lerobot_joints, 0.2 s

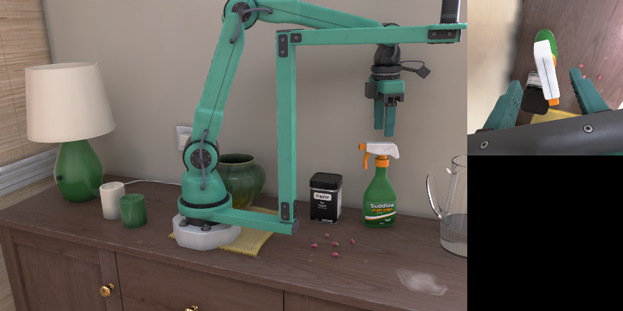R joints 63 14 92 73 0, 207 -397 1059, 1 -2 -100, -89 -46 0, 60. Camera -885 -524 1332, 86 42 -30, 43 -90 -5
{"j1.pos": 62.5, "j2.pos": 13.7, "j3.pos": 92.2, "j4.pos": 73.1, "j5.pos": 0.1, "grip.pos": 55}

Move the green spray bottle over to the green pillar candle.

{"j1.pos": 62.5, "j2.pos": 8.5, "j3.pos": 101.5, "j4.pos": 58.9, "j5.pos": 0.0, "grip.pos": 37}
